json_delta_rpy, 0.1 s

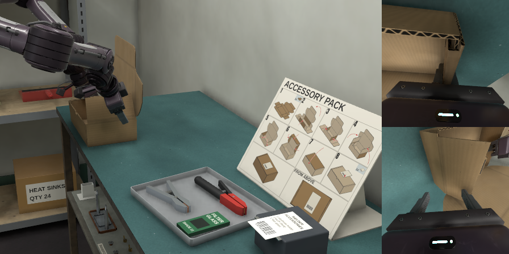R 496 -18 126, 35 57 -74, -10 81 57, 80. L 457 272 23, 41 6 -91, -13 99 0, 9. Base. Camera 269 -1602 660, 26 90 -35, 96 -27 1

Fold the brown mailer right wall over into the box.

{"right": {"position": {"x": -1.9, "y": 12.6, "z": -7.3}, "grip": 0.73}, "left": {"grip": 0.07}}
